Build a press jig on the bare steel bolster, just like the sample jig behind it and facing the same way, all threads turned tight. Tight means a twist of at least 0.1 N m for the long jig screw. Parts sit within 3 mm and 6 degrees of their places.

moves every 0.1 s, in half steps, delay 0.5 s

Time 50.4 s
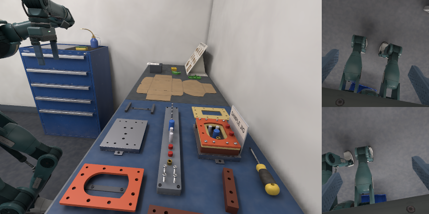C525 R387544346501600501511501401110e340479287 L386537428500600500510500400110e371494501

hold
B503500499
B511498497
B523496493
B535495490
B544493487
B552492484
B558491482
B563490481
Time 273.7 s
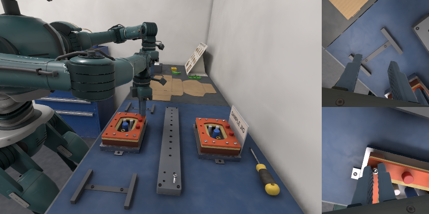C525 R484584409500600501533501406009e468524335 L487557460500600500554500416042e439513518

R500500500500612500500
R500500500500610500500
R500500500500610500500
R500500500500612500500
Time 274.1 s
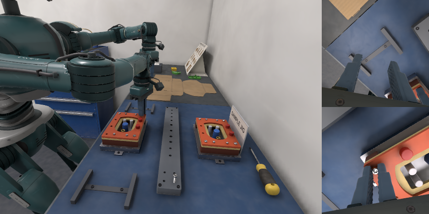C525 R484584409500600501453500412009e468524335 L487557460500600500554500416042e439513518

R500500500500612500500
R500500500500612500500
R500500500500610500500
R500500500499612501500
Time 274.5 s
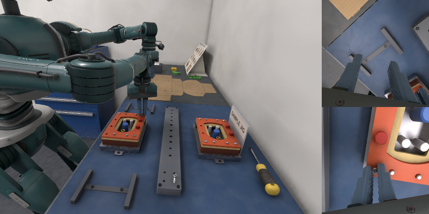C525 R484584409499600501403500476009e467525335 L487557460500600500554500416042e439513518

R500500500499612501500
R500500500500610500500
R500500500499610499500
R500500500499610499500
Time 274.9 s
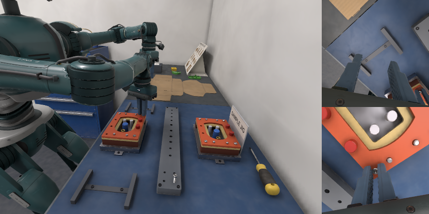C525 R484584409499600501417499556009e467526335 L487557460500600500554500416042e439513518

R500500500500612500500
R500500500500612500500
R500500500500604500500
R500500500500564500500
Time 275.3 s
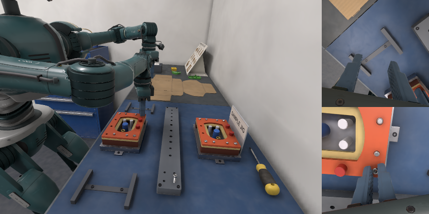C525 R484584409499600501485498599009e467527335 L487557460500600500554500416042e439513518

R500500500500522500500
hold
hold
R500500500500500500510
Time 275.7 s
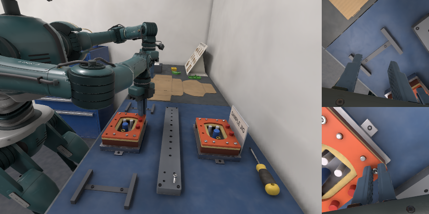C525 R484584409500600501563499577009e467528335 L487557460500600500554500416042e439513518

R500500500500500500505
hold
hold
R500500500500492500500
R500500500500454500500
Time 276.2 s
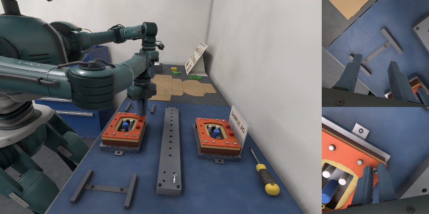C525 R484584409500600502577499564009e467529335 L487557460500600500554500416042e439513518

R500500500500412500500
R500500500500394500500
R500500500500388500500
R500500500500388500500
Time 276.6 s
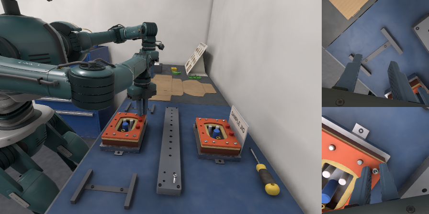C525 R484584409500600502577499564014e467529335 L487557460500600500554500416042e439513518

R500500500500390500500
R500500500500390500500
R500500500500388500500
R500500500500388500500
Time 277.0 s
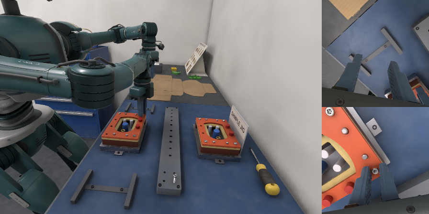C525 R484584409499600501533499594014e467528335 L487557460500600500554500416042e439513518

R500500500500388500500
R500500500501388501500
R500500500501388501500
R500500500500388500500
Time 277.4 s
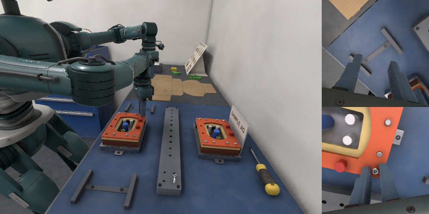C525 R484584409499600501452499588014e467526335 L487557460500600500554500416042e439513518

R500500500500390500500
R500500500500390500500
R501500499500388500500
R500500500500388500500
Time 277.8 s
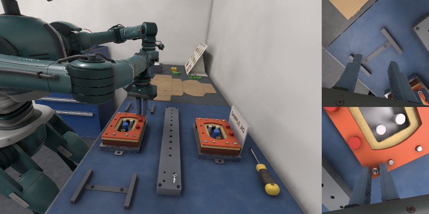C525 R484584409499600501403499523014e467526335 L487557460500600500554500416042e439513518

R500500500500390500500
R500500500500390500500
R500500500501390501500
R500500500501388501500
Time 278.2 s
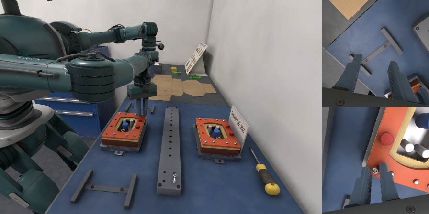C525 R484584409499600500418500443014e468525335 L487557460500600500554500416042e439513518

R500500500500396500500
R500500500500436500500
R500500500500476500500
hold
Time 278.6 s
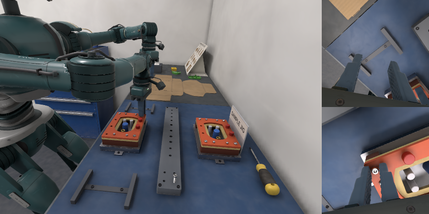C525 R484584409500600500486500401014e468524335 L487557460500600500554500416042e439513518

R500500500500500500486
hold
hold
hold
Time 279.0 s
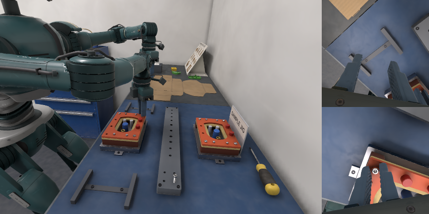C525 R484584409500600501553501415014e468524335 L487557460500600500554500416042e439513518

R500500500500508500500
R500500500500546500500
R500500500500588500500
R500500500500606500500
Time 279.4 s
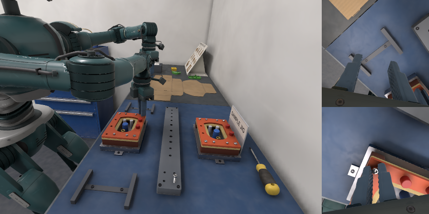C525 R484584409500600501555501416010e468524335 L487557460500600500554500416042e439513518

R500500500500610500500
R500500500500612500500
R500500500500610500500
R500500500499612501500
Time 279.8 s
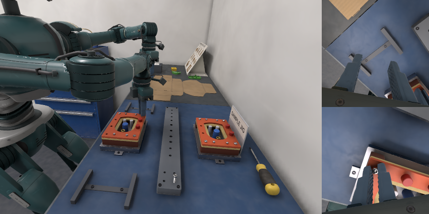C525 R484584409500600501541501409010e468524335 L487557460500600500554500416042e439513518

R500500500499612501500
R500500500499610499500
R500500500499610499500
R500500500500612500500
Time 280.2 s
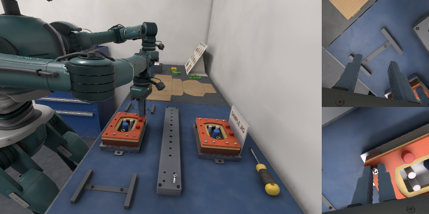C525 R484584409500600501462501407010e468524335 L487557460500600500554500416042e439513518

R500500500500612500500
R500500500500612500500
R500500500500612500500
R500500500500610500500
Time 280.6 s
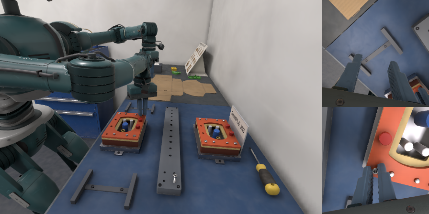C525 R484584409499600501406500466010e467525335 L487557460500600500554500416042e439513518

R500500500500610500500
R500500500500610500500
R500500500500612500500e500512503
R500500500500612500500
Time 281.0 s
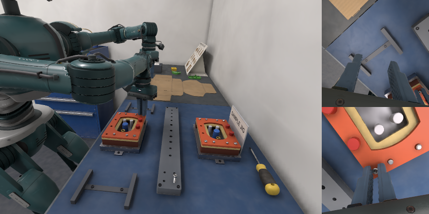C525 R484584409499600501412499547010e467526335 L487557460500600500554500416042e439513518

R500500500500610500500
R500500500499610501500
R500500500499604501500
R500500500500564500500
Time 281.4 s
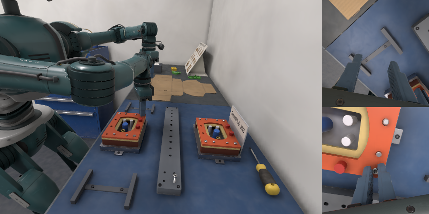C525 R484584409499600501475498597010e467527335 L487557460500600500554500416042e439513518

R500500500500524500500
hold
hold
R500500500500498500510
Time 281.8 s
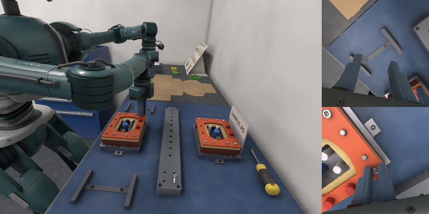C525 R484584409499600502555499583010e467529335 L487557460500600500554500416042e439513518

R500500500500498500505
R500500500500492500500
R500500500500454500500
R500500500500412500500
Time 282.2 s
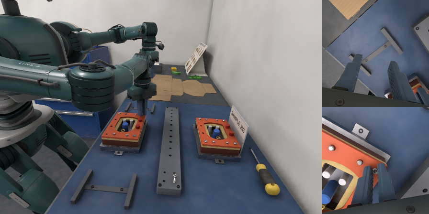C525 R484584409499600502577500564010e467529335 L487557460500600500554500416042e439513518

R500500500500392500500
R500500500500388500500
R500500500500390500500
R500500500500390500500
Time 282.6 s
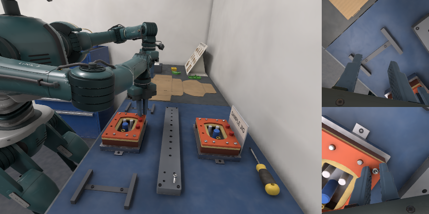C525 R484584409499600502575500566015e467529335 L487557460500600500554500416042e439513518

R500500500500388500500
R500500500500388500500
R500500500501390501500
R500500500501390501500
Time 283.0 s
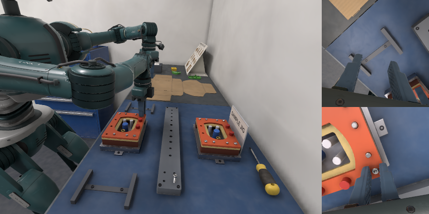C525 R484584409499600501512499599015e467528335 L487557460500600500554500416042e439513518

R500500500501388499500
R500500500501388499500
R500500500500388500500
R500500500499390501500
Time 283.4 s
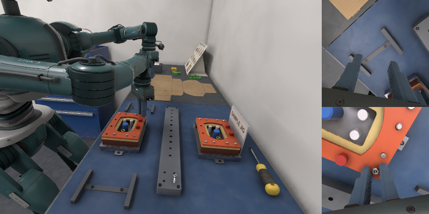C525 R484584409499600500435499576015e467527335 L487557460500600500554500416042e439513518

R500500500500390500500
R500500500500390500500
R500500500500388500500
R500500500501388501500
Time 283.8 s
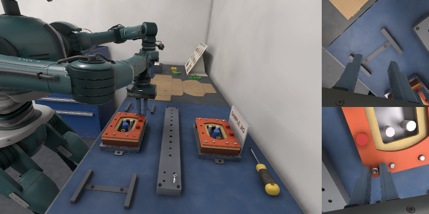C525 R484584409500600501400500502015e467526335 L487557460500600500554500416042e439513518

R500500500501390501500
R500500500500390500500
R500500500500390500500
R500500500500394500500
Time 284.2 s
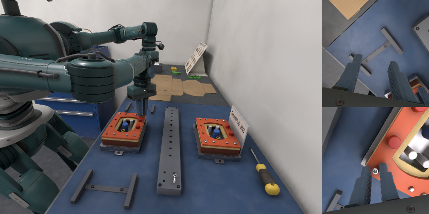C525 R484584409500600500431500428015e468525335 L487557460500600500554500416042e439513518

R500500500500434500500
hold
hold
R500500500500500500485
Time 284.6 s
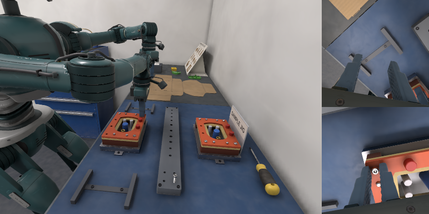C525 R484584409500600501507501400015e468524335 L487557460500600500554500416042e439513518

hold
hold
hold
R500500500500508500500
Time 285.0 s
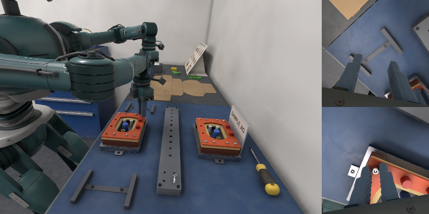C525 R484584409500600501554501416015e468524335 L487557460500600500554500416042e439513518

R500500500500546500500
R500500500500588500500
R500500500500608500500
R500500500500612500500
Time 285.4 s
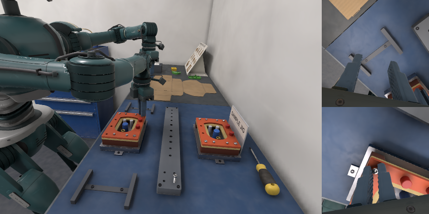C525 R484584409500600501554501416009e468524335 L487557460500600500554500416042e439513518

R500500500500610500500
R500500500500610500500
R500500500500612500500
R500500500499612501500
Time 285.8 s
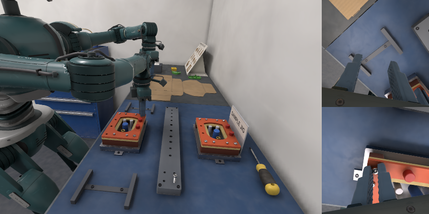C525 R484584409500600501524501403009e468524335 L487557460500600500554500416042e439513518

R500500500499610501500
R500500500499612499500
R500500500499612499500
R500500500500612500500
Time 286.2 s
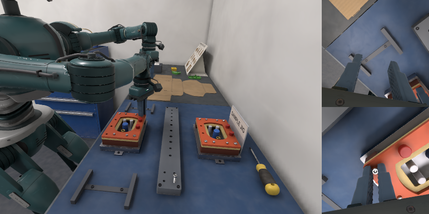C525 R484584409500600501444501417009e467525335 L487557460500600500554500416042e439513518

R500500500500612500500
R500500500500612500500
R500500500500612500500
R500500500500612500500
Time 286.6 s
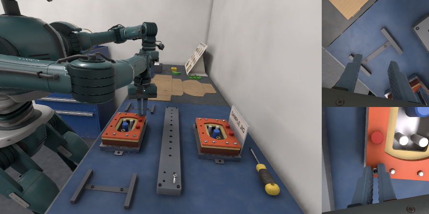C525 R484585409499600501401499486009e467525335 L487557460500600500554500416042e439513518

R500500500500610500500
R500500500500612500500
R500500500500610500500
R500500500500612500500
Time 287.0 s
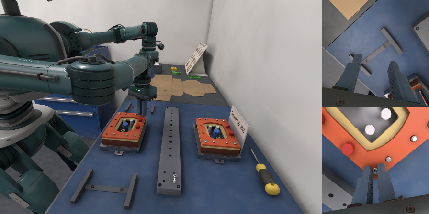C525 R484585409499600501423499564009e467526335 L487557460500600500554500416042e439513518

R500500500500612500500
R500500500499602501500
R499500501499564501500
R499498501500524500500
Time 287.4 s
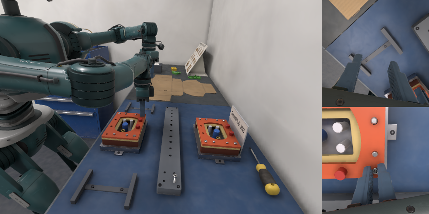C525 R484585409499600501496499600009e467527335 L487557460500600500554500416042e439513518

hold
hold
R500498500500500500510
R500498500500500500505
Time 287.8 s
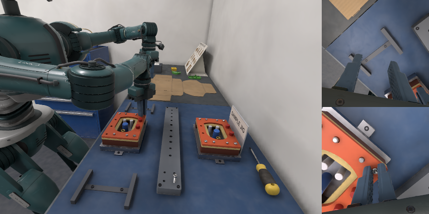C525 R484585409499600501570499572009e467529335 L487557460500600500554500416042e439513518

hold
R500500500
R500502500500492500500
R500502500500454500500
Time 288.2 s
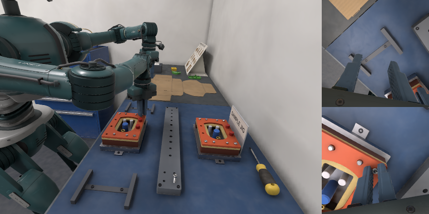C525 R484585409499600501577500564009e467529335 L487557460500600500554500416042e439513518

R500500500500412500500
R500500500500392500500
R500500500500388500500
R500500500500390500500
